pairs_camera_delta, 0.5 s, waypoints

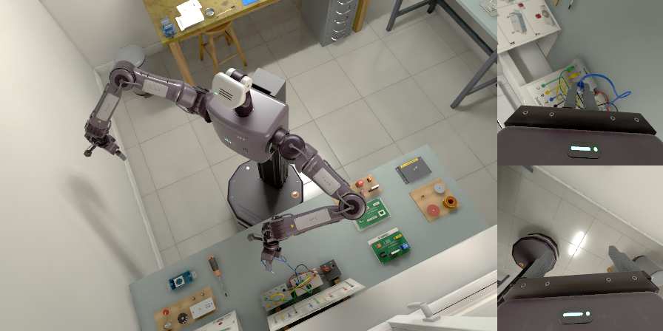R -666 -64 1744, 9 38 92, -84 -47 28, 110. L 88 438 1515, -3 86 50, 35 -46 82, 11. Base. Camera 1729, -9 -39 -92

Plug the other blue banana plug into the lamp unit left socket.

R: position x=+0 y=+0 z=+0 | L: position x=+8 y=+24 z=-14 rotation rx=-11.9 ry=-42.0 rz=-26.9 grip=-11 | base forward=+0 left=+0 turn_left=+0.0
